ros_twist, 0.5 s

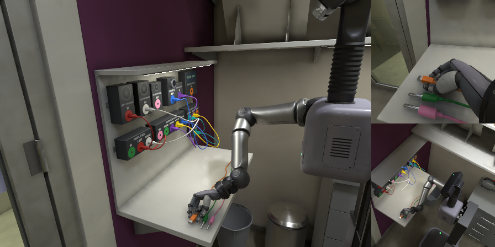R 428 157 11, 13 74 -65, 99 -17 0, 7, tips 13 26 105, 13 55 105, 5 37 62, -8 34 56. Base. Camera 168 723 534, 42 -86 -30, -90 -43 -4

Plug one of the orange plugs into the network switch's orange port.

twist: {linear: {x: 0.000, y: 0.000, z: 0.000}, angular: {x: 0.00, y: 0.00, z: 0.00}}
gripper: {position: 0.000}
thumb: {thumb_x: 0.001, thumb_y: 0.018, thumb_z: -0.005}
index: {index_x: 0.002, index_y: -0.017, index_z: -0.003}
middle: {middle_x: 0.000, middle_y: 0.000, middle_z: -0.004}
ring: {ring_x: 0.000, ring_y: 0.000, ring_z: -0.003}
cmd_vel: {linear: {x: 0.000, y: 0.000}, angular: {z: 0.000}}
